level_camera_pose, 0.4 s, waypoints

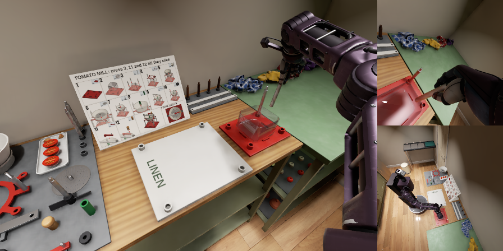R 335 281 569, -1 100 -3, 66 3 75, 6, tips 13 31 104, 20 50 105, 5 48 105, -8 36 47, -18 35 42. Base. Head -14 41. Camera 532, 0 66 75, 100 0 0
R584570392499600497566503575006t500500500i500500500m500500500r500500500l500500500 B500500500 E500500

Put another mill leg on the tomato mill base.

R599576388499600494571505570000t500514495i499493498m500493497
